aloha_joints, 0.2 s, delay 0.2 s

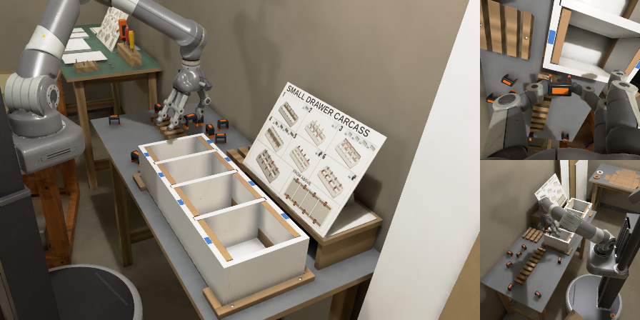R joints -38 46 -78 112 26 80 103, 511 -162 206, -3 1 -100, -100 9 3, 37, tips 0 -31 175, 30 101 175, 0 29 177, -30 107 171. Torso joints 763. Base. Camera -378 -1221 835, 64 58 -50, 69 -72 5
[-0.665, 0.800, -1.368, 1.947, 0.447, 1.404, 1.792, 0.24, 0.000, -0.031, 0.175, 0.030, 0.101, 0.175, 0.000, 0.029, 0.177, -0.030, 0.107, 0.171, 0.763, 0.000, 0.000, 0.000]

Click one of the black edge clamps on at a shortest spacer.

[-0.457, 0.875, -1.327, 1.850, 0.480, 1.446, 1.828, 0.14, 0.000, -0.004, 0.165, 0.030, 0.107, 0.171, 0.000, -0.013, 0.158, -0.030, 0.108, 0.170, 0.763, 0.000, 0.000, 0.000]
